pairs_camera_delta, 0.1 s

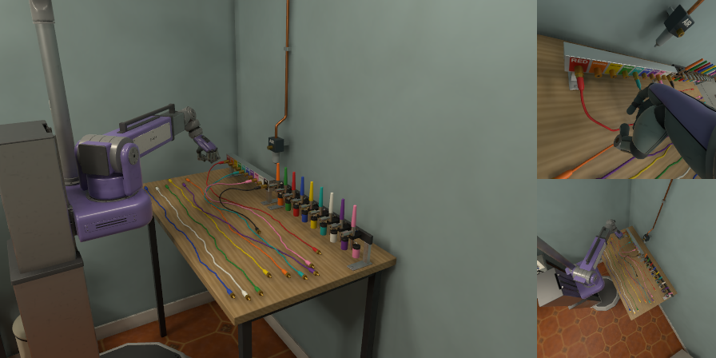R -275 -70 1917, -15 91 40, 95 24 -19, 6, tips 17 30 104, 18 65 105, 7 36 86, -8 31 78, -18 32 70. Base. Camera 742, 0 -93 -36

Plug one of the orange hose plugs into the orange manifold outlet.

position x=-32 y=+2 z=+19 rotation rx=+0.3 ry=-14.6 rz=-6.7 grip=+1 thumb thumb_x=+0 thumb_y=-1 thumb_z=+0 index index_x=+0 index_y=+0 index_z=+0 middle middle_x=+0 middle_y=+0 middle_z=-1 ring ring_x=+0 ring_y=+0 ring_z=+0 little little_x=+0 little_y=+0 little_z=+0 | base forward=+0 left=+0 turn_left=+0.0
